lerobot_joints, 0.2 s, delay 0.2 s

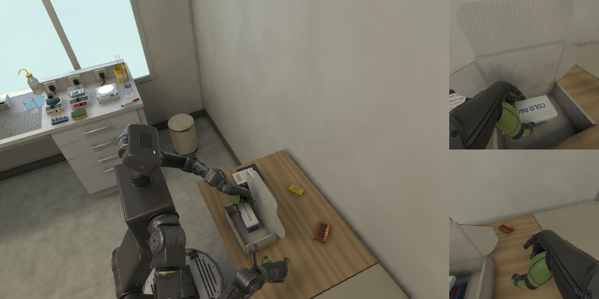R joints -40 60 36 131 58 -46 68, 397 -348 997, 34 58 -74, 87 -50 1, 41, tips 15 9 124, 15 85 126, 6 43 74, -10 40 66, -21 39 60. L joints 41 16 -61 122 19 -85 86, 399 -86 971, -2 -53 -85, -100 2 1, 34, tips 15 -13 124, 16 -80 125, 6 -45 63, -10 -43 56, -22 -42 51. Torso joints 462. Base. Camera 78 -734 2106, 24 66 -71, 92 -40 -5
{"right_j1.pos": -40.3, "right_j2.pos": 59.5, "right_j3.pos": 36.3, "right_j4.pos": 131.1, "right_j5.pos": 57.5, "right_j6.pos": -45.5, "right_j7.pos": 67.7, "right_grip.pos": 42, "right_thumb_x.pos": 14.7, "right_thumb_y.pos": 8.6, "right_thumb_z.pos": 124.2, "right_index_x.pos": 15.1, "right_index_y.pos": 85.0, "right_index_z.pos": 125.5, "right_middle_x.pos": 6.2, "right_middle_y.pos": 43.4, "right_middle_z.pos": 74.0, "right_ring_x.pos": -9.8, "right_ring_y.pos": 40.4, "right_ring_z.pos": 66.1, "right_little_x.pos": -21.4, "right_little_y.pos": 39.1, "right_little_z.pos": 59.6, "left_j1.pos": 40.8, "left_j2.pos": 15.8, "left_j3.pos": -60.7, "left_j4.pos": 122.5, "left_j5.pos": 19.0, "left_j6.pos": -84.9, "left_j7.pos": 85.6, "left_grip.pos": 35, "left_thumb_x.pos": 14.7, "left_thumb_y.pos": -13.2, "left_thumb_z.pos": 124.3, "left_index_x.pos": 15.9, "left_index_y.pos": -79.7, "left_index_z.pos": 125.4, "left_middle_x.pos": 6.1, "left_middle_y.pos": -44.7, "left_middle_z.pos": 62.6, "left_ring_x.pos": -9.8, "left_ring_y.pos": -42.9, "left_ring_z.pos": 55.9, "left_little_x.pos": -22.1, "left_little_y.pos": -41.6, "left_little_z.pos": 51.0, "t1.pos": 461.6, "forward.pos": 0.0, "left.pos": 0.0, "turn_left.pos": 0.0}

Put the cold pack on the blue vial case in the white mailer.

{"right_j1.pos": -40.2, "right_j2.pos": 59.5, "right_j3.pos": 36.3, "right_j4.pos": 131.2, "right_j5.pos": 57.4, "right_j6.pos": -45.6, "right_j7.pos": 67.8, "right_grip.pos": 42, "right_thumb_x.pos": 15.5, "right_thumb_y.pos": 8.2, "right_thumb_z.pos": 124.2, "right_index_x.pos": 15.1, "right_index_y.pos": 84.8, "right_index_z.pos": 125.5, "right_middle_x.pos": 6.3, "right_middle_y.pos": 43.7, "right_middle_z.pos": 73.7, "right_ring_x.pos": -9.9, "right_ring_y.pos": 40.3, "right_ring_z.pos": 65.7, "right_little_x.pos": -20.7, "right_little_y.pos": 39.2, "right_little_z.pos": 59.5, "left_j1.pos": 37.2, "left_j2.pos": 12.8, "left_j3.pos": -65.7, "left_j4.pos": 113.5, "left_j5.pos": 11.5, "left_j6.pos": -77.3, "left_j7.pos": 87.0, "left_grip.pos": 20, "left_thumb_x.pos": 16.9, "left_thumb_y.pos": -43.0, "left_thumb_z.pos": 117.5, "left_index_x.pos": 18.4, "left_index_y.pos": -51.1, "left_index_z.pos": 118.4, "left_middle_x.pos": 6.1, "left_middle_y.pos": -44.8, "left_middle_z.pos": 62.6, "left_ring_x.pos": -9.9, "left_ring_y.pos": -42.2, "left_ring_z.pos": 56.1, "left_little_x.pos": -21.7, "left_little_y.pos": -41.2, "left_little_z.pos": 51.3, "t1.pos": 461.6, "forward.pos": 0.0, "left.pos": 0.0, "turn_left.pos": 0.0}
